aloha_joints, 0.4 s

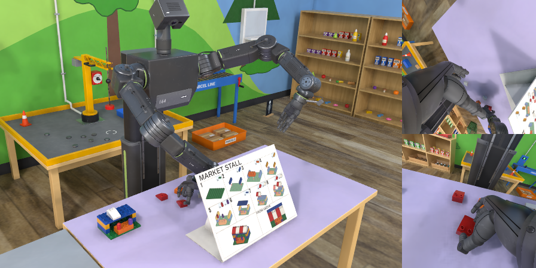R joints 71 14 -126 78 114 -73 -98, 320 -117 17, -10 -41 -91, -95 30 -3, 34, tips 13 7 93, 12 72 94, 5 36 62, -8 34 55, -18 33 50. L joints 122 50 -146 80 141 -81 120, 496 311 301, 2 -80 -60, 53 -50 69, 81, tips 13 10 103, 18 -89 104, 3 -90 105, -11 -90 102, -24 -88 86. Torso joints 774. Base. Camera 1355 -1003 865, -67 64 -37, 68 73 3
[2.134, 0.880, -2.545, 1.392, 2.461, -1.406, 2.100, 1.00, 0.013, 0.010, 0.103, 0.018, -0.089, 0.104, 0.003, -0.090, 0.105, -0.011, -0.090, 0.102, -0.024, -0.088, 0.086, 1.240, 0.244, -2.206, 1.362, 1.993, -1.281, -1.709, 0.43, 0.013, 0.007, 0.093, 0.012, 0.072, 0.094, 0.005, 0.036, 0.062, -0.008, 0.034, 0.055, -0.018, 0.033, 0.050, 0.774, 0.000, 0.000, 0.000]

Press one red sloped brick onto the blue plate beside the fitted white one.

[2.133, 0.879, -2.544, 1.390, 2.462, -1.407, 2.099, 1.00, 0.013, 0.010, 0.103, 0.018, -0.089, 0.104, 0.003, -0.089, 0.105, -0.011, -0.090, 0.102, -0.024, -0.088, 0.086, 1.188, 0.219, -2.202, 1.275, 1.982, -1.283, -1.751, 0.43, 0.013, 0.007, 0.093, 0.012, 0.072, 0.094, 0.005, 0.036, 0.062, -0.008, 0.034, 0.055, -0.018, 0.033, 0.050, 0.774, 0.000, 0.000, 0.000]
